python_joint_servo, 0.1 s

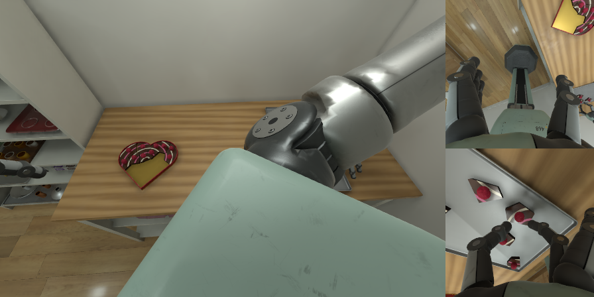R joints 46 138 -128 106 -17 16 -100, -119 -630 856, -1 2 -100, -92 40 1, 28, tips 0 -24 145, 23 102 130, 0 22 146, -23 103 129. L joints 147 19 -108 110 -72 51 -89, 408 48 1225, 0 0 -100, 0 -100 0, 126, tips 0 76 145, 23 -74 147, 0 -74 147, -23 -74 147. Torso joints 747. Base. Head -60 54. Camera 87 -66 1463, 29 -50 -81, -87 -50 0
right.servo_j([0.802, 2.410, -2.241, 1.857, -0.303, 0.282, -1.744])
right.gripper.move(0.028)
right.move_thumb(0.000, -0.024, 0.145)
right.move_index(0.023, 0.102, 0.130)
right.move_middle(0.000, 0.022, 0.146)
right.move_ring(-0.023, 0.103, 0.129)
left.servo_j([2.559, 0.327, -1.889, 1.924, -1.259, 0.882, -1.555])
left.gripper.move(0.126)
left.move_thumb(0.000, 0.076, 0.145)
left.move_index(0.023, -0.074, 0.147)
left.move_middle(0.000, -0.074, 0.147)
left.move_ring(-0.023, -0.074, 0.147)
torso.move(0.747)
base.move(0.000, 0.000, 0.000)
head.move(-1.050, 0.949)

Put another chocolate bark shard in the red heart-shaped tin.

right.servo_j([0.809, 2.402, -2.247, 1.848, -0.301, 0.283, -1.743])
right.move_index(0.023, 0.102, 0.129)
right.move_middle(0.000, 0.021, 0.146)
head.move(-1.047, 0.949)
